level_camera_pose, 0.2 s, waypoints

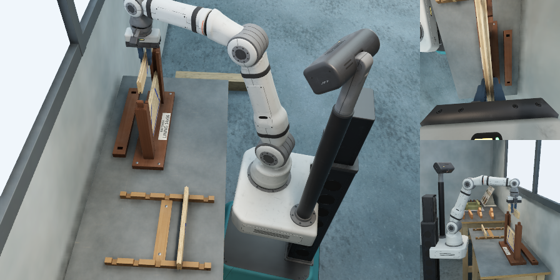R -211 885 1109, 0 100 0, -100 0 5, 13. Base. Camera 1242, 1 76 65, 100 -1 0
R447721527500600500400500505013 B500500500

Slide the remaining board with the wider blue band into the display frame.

R447726527500600500400500505001
